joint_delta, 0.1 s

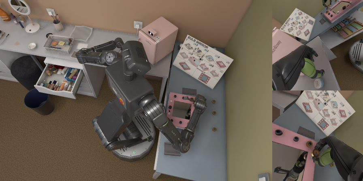R joints 15 45 -21 110 49 -65 0, 463 -239 87, 2 2 -100, 87 50 3, 26, tips 15 26 124, 23 67 125, 6 67 125, -10 42 57, -22 42 51. L joints -52 49 43 136 79 -64 -28, 254 339 137, -1 0 -100, -78 63 0, 37, tips 15 -12 124, 15 -82 125, 6 -44 74, -9 -41 66, -21 -39 60. Torso joints 443. Base. Camera -281 -530 1441, 27 41 -87, 84 -55 0

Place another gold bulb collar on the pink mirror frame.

R512451459548424457568486t500512497i499494499m500494498r500502499l500500500 Lt500500500m500500500r500500500l500500500 B500500500
